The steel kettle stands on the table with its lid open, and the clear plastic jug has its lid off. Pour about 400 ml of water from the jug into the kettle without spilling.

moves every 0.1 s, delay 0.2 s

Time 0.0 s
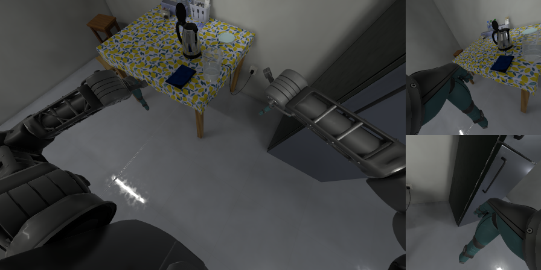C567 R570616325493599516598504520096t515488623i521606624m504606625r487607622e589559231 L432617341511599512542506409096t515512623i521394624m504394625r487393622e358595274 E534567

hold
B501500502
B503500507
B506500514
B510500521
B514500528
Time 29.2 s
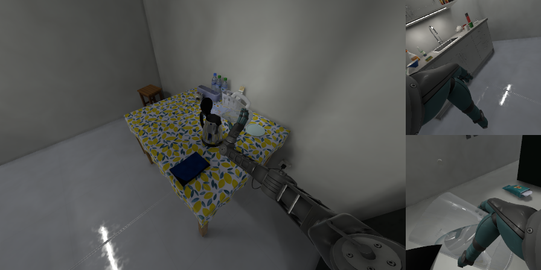C545 R545624413508464593545418464096t516482620i520613620m503613622r487613618e568628306 L374624199492599514599506513096t515512623i521394624m504394625r487393622e416602108 E461545

R500495501500500494500
R500493501500500493500
R499493501499499492500
R499492501499499491500
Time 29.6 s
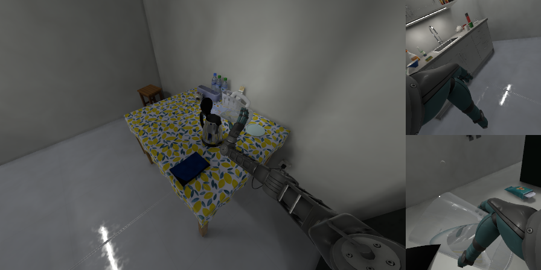C545 R545623413507464593541416465096t516482620i520613620m503613622r487613618e570628306 L374624199492599514599506513096t515512623i521394624m504394625r487393622e416602108 E461545

R499493501500500492500
R500494501500500495500
R499496501500500497500
R499497501500500497500
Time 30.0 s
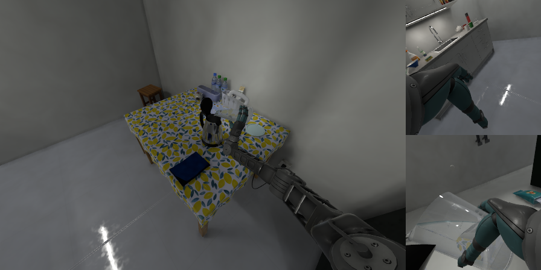C545 R545620413502465593530411466096t516482620i520613620m503613622r487613619e577627305 L374624199492599514599506513096t515512623i521394624m504394625r487393622e416602108 E461545

R499497501
R500497501500500498500
R500497501
hold
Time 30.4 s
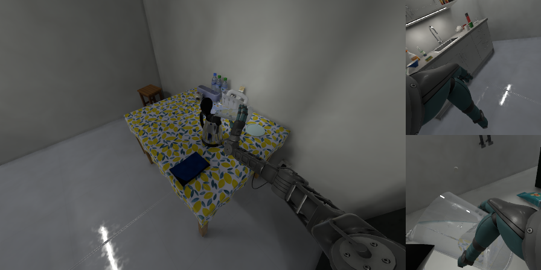C545 R544620414501465594528410466096t516482620i520613620m503613622r487613619e578627305 L374624199492599514599506513096t515512623i521394624m504394625r487393622e416602108 E461545

R500498501
hold
R500499501
R501501501501500502500
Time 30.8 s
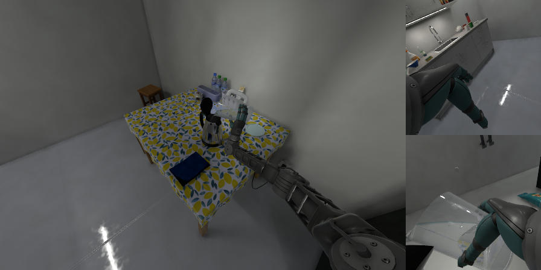C545 R544619414500465594527410466096t516482620i520613620m503613622r487613619e579627305 L374624199492599514599506513096t515512623i521394624m504394625r487393622e416602108 E461545

R501504501501500505500
R501505500501500508500
R501506500501500510500
R502506501502500510500
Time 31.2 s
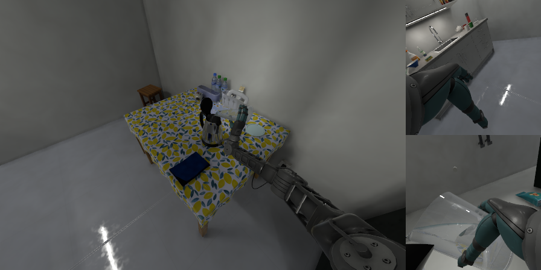C545 R545621414502465593531411466096t516482620i520613620m503613622r487613619e575627305 L374624199492599514599506513096t515512623i521394624m504394625r487393622e416602108 E461545

R501505501501500508500
R500503501501500505500
hold
hold
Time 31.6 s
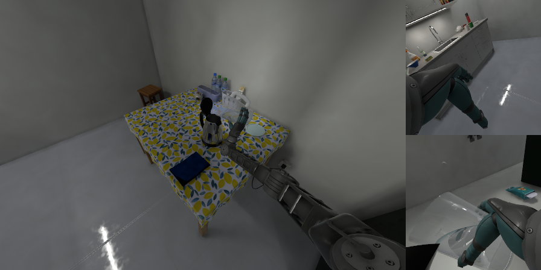C545 R545623413506464593542416464096t516482620i520613620m503613622r487613619e570628306 L374624199492599514599506513096t515512623i521394624m504394625r487393622e416602108 E461545

R501498501500500500500
hold
R500499501
hold
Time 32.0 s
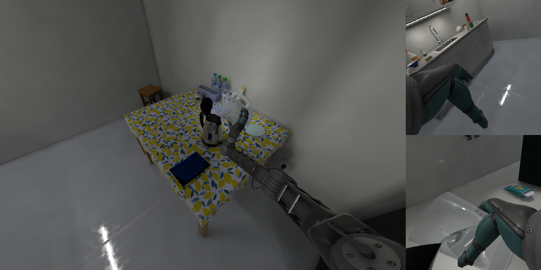C545 R545624413507463593544418464096t516482620i520613620m503613622r487613619e568628306 L374624199492599514599506513096t515512623i521394624m504394625r487393622e416602108 E461545

hold
R500500501500500502500
R500502501500500505500
R500504501501501509500
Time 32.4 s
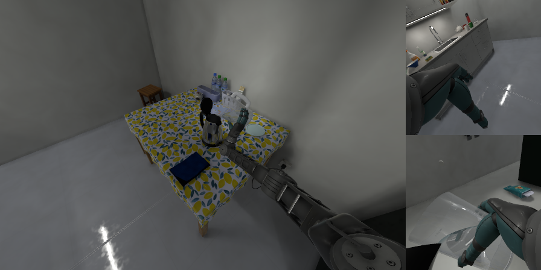C545 R545624413507463593544418464096t516482620i520613620m503613622r487613619e568628306 L374624199492599514599506513096t515512623i521394624m504394625r487393622e416602108 E461545

R500506501502501512500
R505509501502500515500
R510511499502500517500
R515511496502500518500
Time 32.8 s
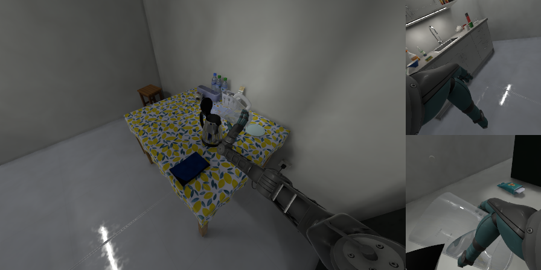C545 R546626413512464592553424463096t516482620i520613620m503613622r487613618e562628306 L374624199492599514599506513096t515512623i521394624m504394625r487393622e416602108 E461545

R515508492502500518500e506505495
R516506487502499518500e521511490
R516504482502497518500
R515504477502495517500
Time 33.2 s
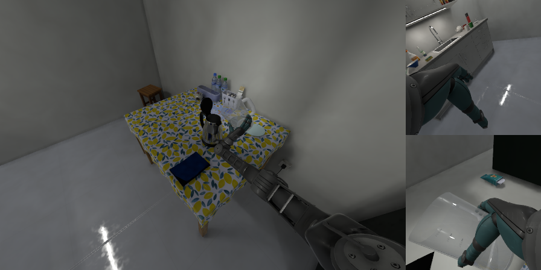C545 R552631411522466591574444462096t515482620i520613620m503613622r487613618e562630304 L374624199492599514599506513096t515512623i521394624m504394625r487393622e416602108 E461545

R512503474502494516500
R508502471501492516500
R504502469501491516500
R501503467500489515500
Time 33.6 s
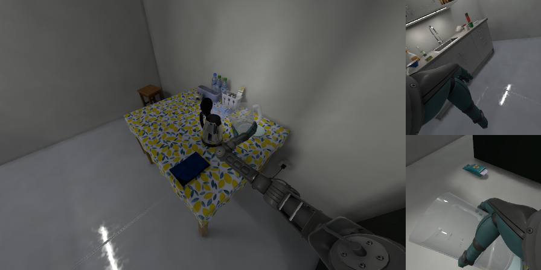C545 R558634400523470593588466467096t515482620i520613620m503614622r487613618e576638294 L374624199492599514599506513096t515512623i521394624m504394625r487393622e416602108 E461545

R497504465499488514500e531508473
R493504462499487513500e531506473
R490505460499487512500e529504472
R486507458498486509500e527503471
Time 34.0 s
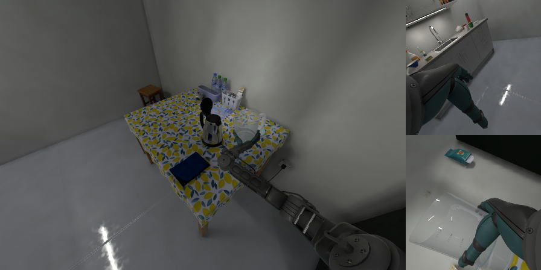C545 R558636388515476596597484481096t514482620i520613620m503614622r487613618e586642285 L374624199492599514599506513096t515512623i521394624m504394625r487393622e416602108 E461545

R482508456497485507500e526500472
R480510457498485504500e524498475
R478511459499485501500e520497480
R475514463500485500500e514498484
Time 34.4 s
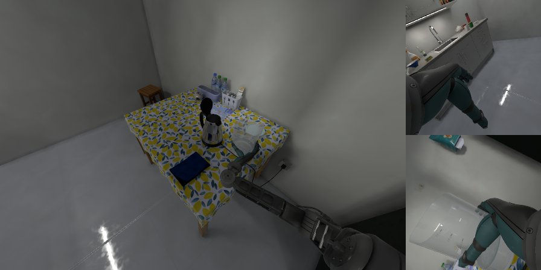C545 R550640367495481598600500505096t514482620i520613620m503614622r487613618e601643270 L374624199492599514599506513096t515512623i521394624m504394625r487393622e416602108 E461545

R472517465500486500500e508499487
R471522469500487500500
R472526474500488500500t503538505
R480529484500492499500
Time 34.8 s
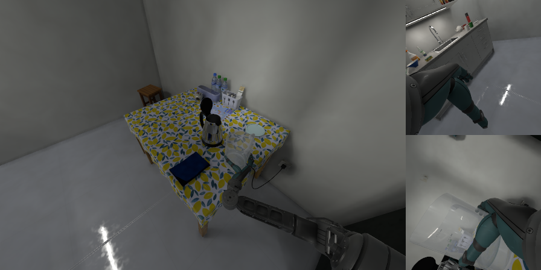C545 R540646353477483596597500523096t514482620i520613620m503614622r487613618e605642265 L374625199492599514599506513096t515512623i521394624m504394625r487393622e416602108 E461545

R489529492500496499500
R495524498500498500500
R499518500
R500513501e497502502
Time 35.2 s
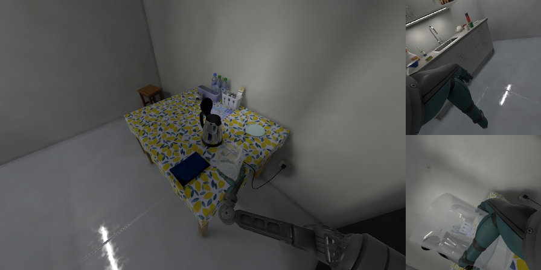C545 R531659344465483592594500535096t514482620i520613620m503614622r487613618e602645261 L374625199492599514599506513096t515512623i521394624m504394625r487393622e416602108 E461545

R500509501
R501505500
R501504498
R501502498
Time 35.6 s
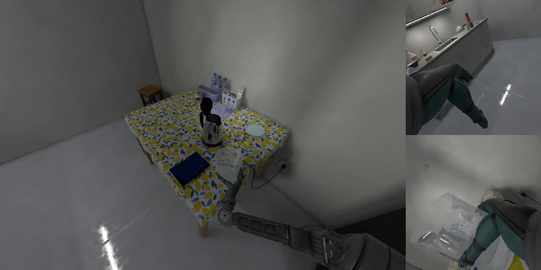C545 R531665344465483592593500536096t514482620i520613620m503614622r487613618e600646261 L374624199492599514599506513096t515512623i521394624m504394625r487393622e416602108 E461545

hold
hold
R500500500t502528505i500485504m500490502r500495502
Rt501509503i500495502m500497501r500498501
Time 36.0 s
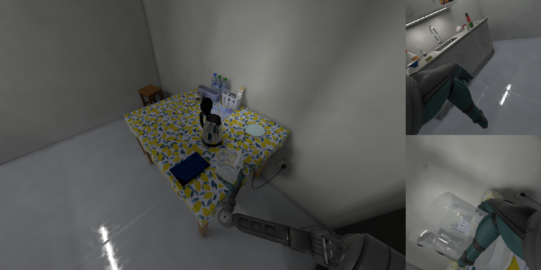C545 R531666343465483592593500536096t515482620i520613619m503614622r487613618e600646261 L374624199492599514599506513096t515512623i521394624m504394625r487393622e416602108 E461545

Rt500499499i500501499m500501499r500501499
Rt499497498i500503498m500503498r500503498
Rt500496497i500505496m500505496r500504497
Rt504487491i500512490m501511490r500512490
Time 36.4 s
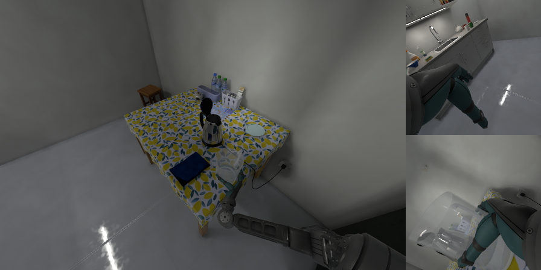C545 R531666343465483592593500536096t515481619i520614619m503615621r487614618e600646261 L374624199492599514599506513096t515512623i521394624m504394625r487393622e416602108 E461545

Rt501483486i501513490m501514489r500515488
R500500500t498490491m501510492
Rt498496495
hold
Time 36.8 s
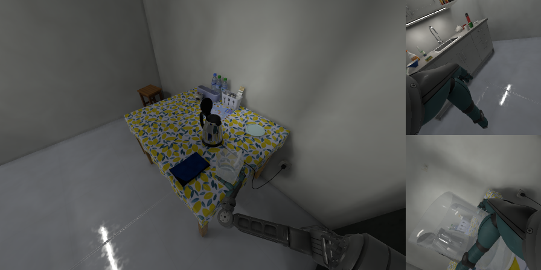C545 R531666343465483592593500536096t517467611i521626610m504626612r487626609e600646261 L374624199492599514599506513096t515512623i521394624m504394625r487393622e416602108 E461545

R501500499
R502500495
R504499489
R507499481
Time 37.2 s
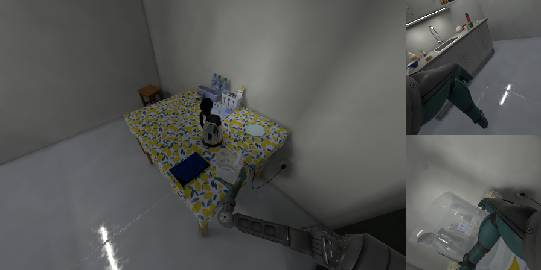C545 R531666343465483592593500536096t515463606i521629607m504630608r487631605e600646260 L374624199492599514599506513096t515512623i521394624m504394625r487393622e416602108 E461545

R510498475
R512496469
R514492465e519490487
R514487464e520488489
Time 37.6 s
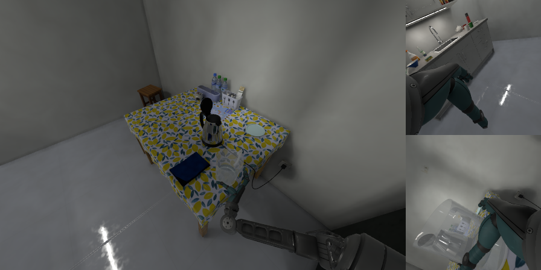C545 R534665336465483592593500536096t515463606i521629607m504630608r487631605e604645257 L374624199492599514599506513096t515512623i521394624m504394625r487393622e416602108 E461545

R513483466
R511483471e515490481
R509485476e511492476
R507488482e508494482
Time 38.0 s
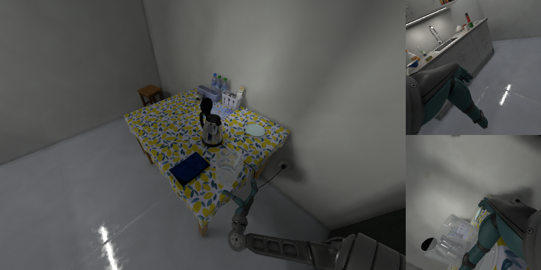C545 R540660321464483592593500536096t515463606i521629607m504630608r487631605e613640251 L374625199492599514599506513096t515512623i521394624m504394625r487393622e416602108 E461545

R505492488
R503495494
hold
hold
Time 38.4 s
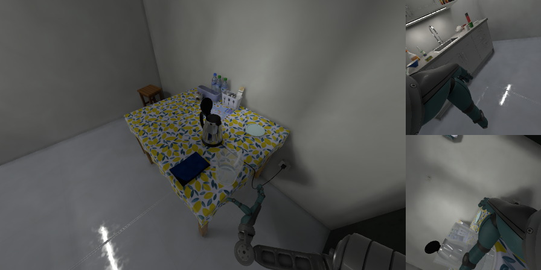C545 R543655313464483592593500536096t515463606i521629607m504630608r487631605e617637244 L374625199492599514599506513096t515512623i521394624m504394625r487393622e416602108 E461545

hold
hold
hold
R499501500
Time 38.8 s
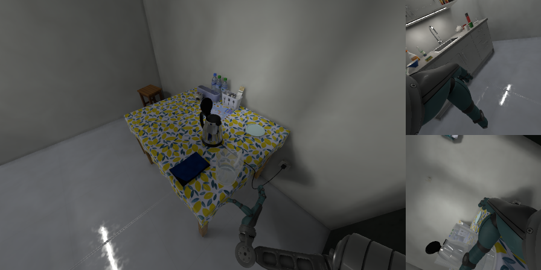C545 R543655312464483592593500536096t515463606i521629607m504630608r487631605e617637244 L374625199492599514599506513096t515512623i521394624m504394625r487393622e416602108 E461545

hold
hold
hold
hold
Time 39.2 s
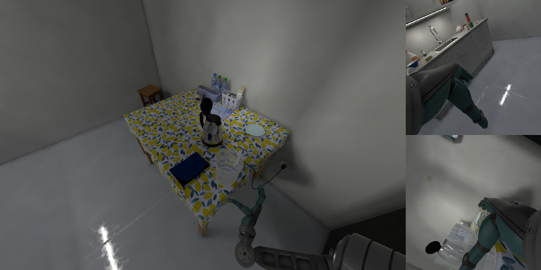C545 R543655312464483592593500536096t515463606i521629607m504630608r487631605e617637244 L374625199492599514599506513096t515512623i521394624m504394625r487393622e416602108 E461545

hold
hold
hold
hold
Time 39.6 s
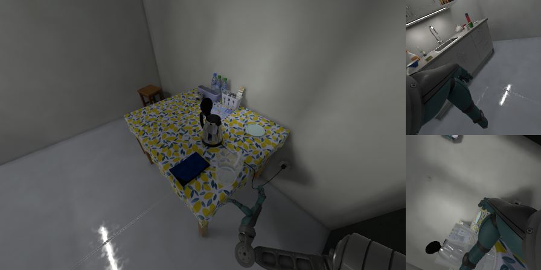C545 R543655312464483592593500536096t515463606i521629607m504630608r487631605e617637244 L374625199492599514599506513096t515512623i521394624m504394625r487393622e416602108 E461545

hold
hold
hold
hold
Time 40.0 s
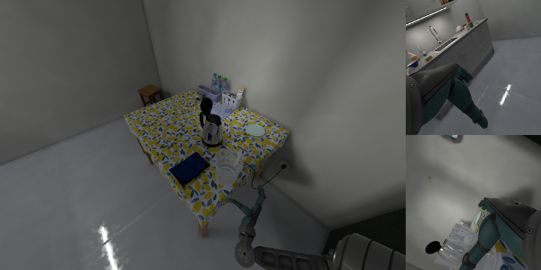C545 R543655312464483592593500536096t515463606i521629607m504630608r487631605e617637244 L374625199492599514599506513096t515512623i521394624m504394625r487393622e416602108 E461545

hold
hold
hold
hold
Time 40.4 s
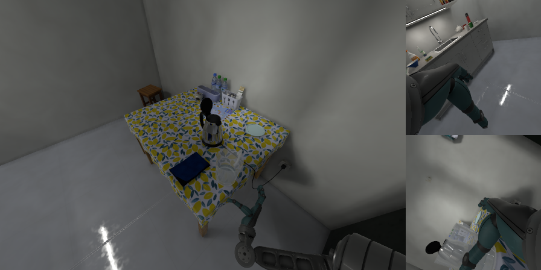C545 R543655312464483592593500536096t515463606i521629607m504630608r487631605e617637244 L374625199492599514599506513096t515512623i521394624m504394625r487393622e416602108 E461545

hold
hold
hold
hold
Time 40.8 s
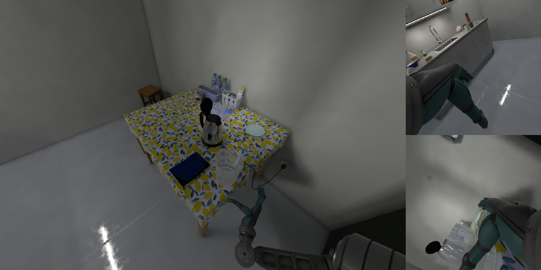C545 R543655312464483592593500536096t515463606i521629607m504630608r487631605e617637244 L374625199492599514599506513096t515512623i521394624m504394625r487393622e416602108 E461545

done
